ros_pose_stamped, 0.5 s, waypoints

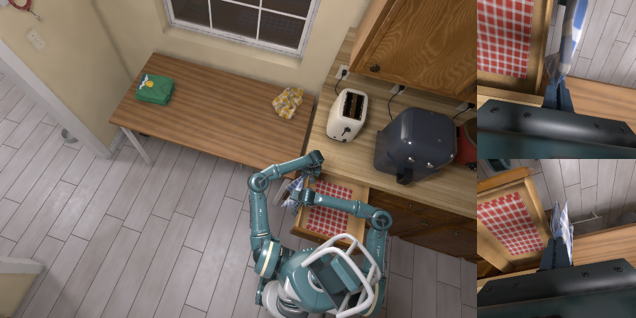R 372 130 1003, 23 0 -97, 1 100 0, 4. L 511 132 993, -5 -1 -100, 0 100 0, 4. Base. Camera -86 323 2278, 40 12 -91, 34 -94 2
right_pose: {position: {x: 0.3723, y: 0.1298, z: 1.0028}, orientation: {x: 0.004, y: 0.993, z: 0.001, w: 0.116}}
right_gripper: {position: 0.0037}
left_pose: {position: {x: 0.5107, y: 0.1324, z: 0.9927}, orientation: {x: 0.002, y: -1.000, z: 0.002, w: 0.027}}
left_gripper: {position: 0.0037}
base: {forward: 0.0000, left: 0.0000, turn_left: 0.000}

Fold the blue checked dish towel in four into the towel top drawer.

right_pose: {position: {x: 0.3715, y: 0.1292, z: 1.0028}, orientation: {x: 0.004, y: 0.993, z: 0.002, w: 0.116}}
right_gripper: {position: 0.0053}
left_pose: {position: {x: 0.5104, y: 0.1319, z: 0.9934}, orientation: {x: 0.002, y: -1.000, z: 0.002, w: 0.027}}
left_gripper: {position: 0.0023}
base: {forward: 0.0036, left: -0.0744, turn_left: 0.000}
